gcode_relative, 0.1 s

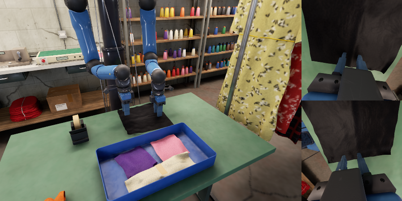R 466 -94 52, 0 0 -100, 100 -6 0, 34. L 503 85 13, 0 0 -100, -100 5 0, 34. Base. Camera 1225 -290 548, -79 36 -49, 42 91 -1

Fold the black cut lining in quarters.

T1 G91 G1 X5.8 Y1.2 Z-3.0
